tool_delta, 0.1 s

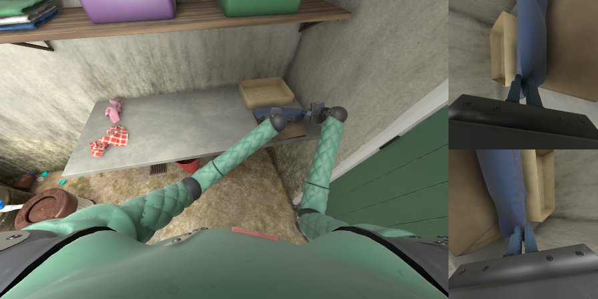R 475 608 695, -23 56 80, -16 -83 54, 7. L 277 610 654, 19 56 81, -12 83 -55, 12. Base. Head 0 55. Camera 1571, 0 82 57, 100 0 0

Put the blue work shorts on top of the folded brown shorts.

R501474496494499500494 L507524497506498499496 B500500500 E501500
